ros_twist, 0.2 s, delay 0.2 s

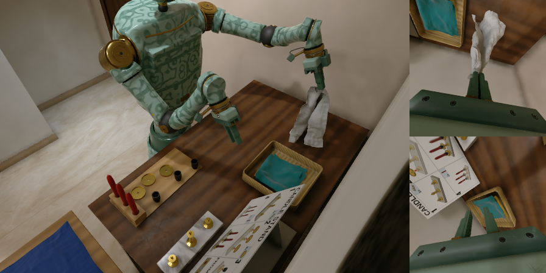R 551 -133 242, 55 -1 -84, -80 30 -52, 26. L 666 237 323, 47 0 -88, -5 100 -2, 2. Base. Camera 897 -651 897, -48 50 -72, 74 67 -2

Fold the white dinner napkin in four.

right_twist: {linear: {x: 0.000, y: 0.000, z: 0.000}, angular: {x: 0.00, y: 0.00, z: 0.00}}
right_gripper: {position: 0.026}
left_twist: {linear: {x: 0.000, y: 0.000, z: 0.000}, angular: {x: 0.00, y: 0.00, z: 0.00}}
left_gripper: {position: 0.002}
cmd_vel: {linear: {x: 0.000, y: 0.000}, angular: {z: 0.00}}
